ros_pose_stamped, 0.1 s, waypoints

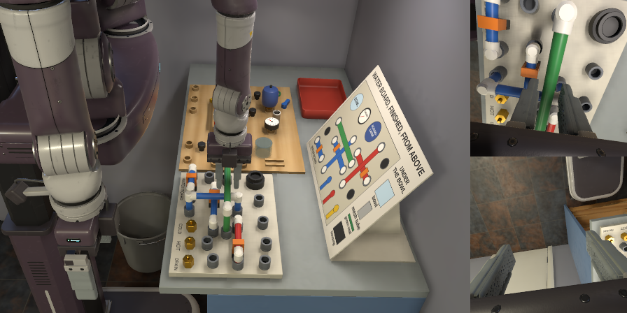R 94 -382 247, 0 0 -100, 0 100 0, 94. L 303 -38 105, -1 -1 -100, 100 -1 -1, 28. Base. Camera 278 -832 828, 4 77 -63, 100 -2 4
right_pose: {position: {x: 0.0939, y: -0.3815, z: 0.2468}, orientation: {x: 0.000, y: -1.000, z: -0.001, w: 0.001}}
right_gripper: {position: 0.0940}
left_pose: {position: {x: 0.3031, y: -0.0384, z: 0.1053}, orientation: {x: -0.711, y: -0.703, z: 0.006, w: 0.001}}
left_gripper: {position: 0.0282}
base: {forward: 0.0000, left: 0.0000, turn_left: 0.000}

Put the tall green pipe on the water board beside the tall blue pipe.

right_pose: {position: {x: 0.0941, y: -0.3820, z: 0.2465}, orientation: {x: 0.000, y: -1.000, z: 0.000, w: 0.001}}
left_pose: {position: {x: 0.3027, y: -0.0384, z: 0.1059}, orientation: {x: -0.710, y: -0.704, z: 0.010, w: 0.003}}
left_gripper: {position: 0.0416}
base: {forward: 0.0003, left: -0.0001, turn_left: 0.000}
